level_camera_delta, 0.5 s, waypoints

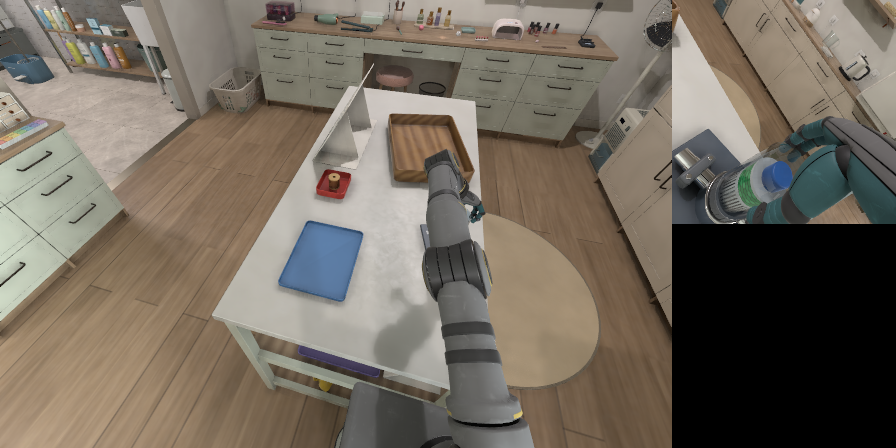R 348 603 568, 0 100 0, 100 0 3, 61, tips 13 2 104, 19 76 105, 3 76 105. Base. Head 16 48. Camera 1555, 0 74 67, 100 0 0

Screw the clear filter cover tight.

R500500500500443500505t500498500i499503500m501503500 B500500500
